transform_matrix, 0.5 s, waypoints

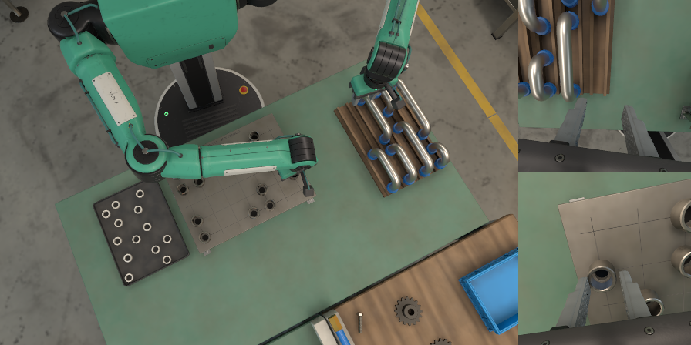R 553 197 959, 0 -1 -100, 14 -99 1, 35. L 435 442 1077, 0 0 -100, 0 -100 0, 42. Base. Camera 784 20 2081, -23 7 -97, 32 95 -1
right matrix: 0.990 0.140 -0.003 0.553 0.140 -0.990 -0.012 0.197 -0.005 0.011 -1.000 0.959; gripper: 0.035
left matrix: 1.000 -0.001 -0.004 0.435 -0.001 -1.000 -0.003 0.442 -0.004 0.003 -1.000 1.077; gripper: 0.042
base: 0.000 0.000 0.000

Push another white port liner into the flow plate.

right matrix: 0.990 0.140 -0.001 0.578 0.140 -0.990 -0.010 0.013 -0.003 0.010 -1.000 0.969
left matrix: 1.000 -0.002 -0.003 0.435 -0.002 -1.000 -0.002 0.442 -0.003 0.002 -1.000 1.077; gripper: 0.043
